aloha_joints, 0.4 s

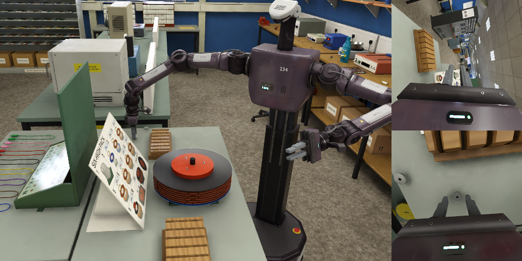R joints 86 77 -124 49 -59 23 -57, 347 -701 854, 0 0 -100, 81 59 0, 42. L joints 38 81 -58 119 13 -8 149, 596 227 1142, 89 -44 -7, -6 -26 96, 16. Torso joints 777. Base. Camera 1569 449 1680, -77 -47 -44, -53 85 2
[0.657, 1.414, -1.019, 2.084, 0.227, -0.147, 2.603, 0.14, 1.504, 1.338, -2.173, 0.849, -1.025, 0.410, -0.995, 0.39, 0.777, 0.000, 0.000, 0.000]

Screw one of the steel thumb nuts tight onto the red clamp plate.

[0.657, 1.415, -1.019, 2.084, 0.228, -0.147, 2.603, 0.14, 1.507, 1.344, -2.169, 0.862, -1.027, 0.400, -0.990, 0.39, 0.777, 0.000, 0.000, 0.000]
